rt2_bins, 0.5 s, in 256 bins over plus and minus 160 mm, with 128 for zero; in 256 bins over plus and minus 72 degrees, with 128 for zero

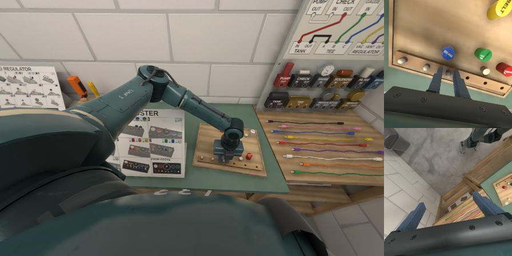R 314 -475 446, 0 0 -100, 0 100 0, 110. L 433 74 38, 0 0 -100, 45 -89 0, 25. Base. Head 31 47. Camera 98 41 579, 58 35 -73, 52 -86 0

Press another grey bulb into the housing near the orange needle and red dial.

0 128 128 128 128 128 128 0 128 128 127 128 128 128 250 128 128 128 128 128
